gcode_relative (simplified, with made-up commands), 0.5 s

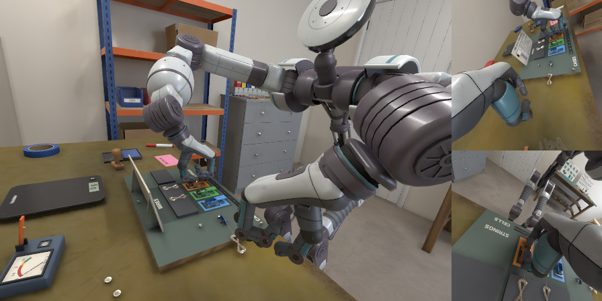R 626 -60 29, 2 0 -100, -99 13 -2, 3, tips 24 41 134, 27 74 136, 9 54 89. L 694 340 106, 0 0 -100, -50 87 0, 3, tips 24 -42 133, 27 -76 136, 9 -54 93. Base. Camera 918 526 357, -53 -79 -31, -84 53 9

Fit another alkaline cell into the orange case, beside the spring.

T1 G91 G1 X-0.5 Y0.0 Z7.0 A0.0 B1.5 C0.0 S3.1
T1 M100 (middle) 0.0 -0.3 1.9
T2 G91 G1 X0.0 Y0.0 Z0.0 A0.0 B0.0 C0.0 S3.0
